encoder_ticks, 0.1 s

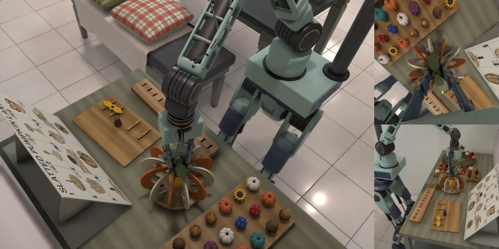R joints 15 33 24 96 -15 55 -51, 544 28 164, 0 0 -100, 91 -42 0, 39. Torso joints 406. Base. Camera 888 368 939, -45 -42 -79, -73 68 6
2218,2419,2322,3137,1875,2675,1472,39,406,0,0,2048

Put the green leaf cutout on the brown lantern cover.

2219,2414,2324,3134,1878,2682,1470,39,406,0,0,2048
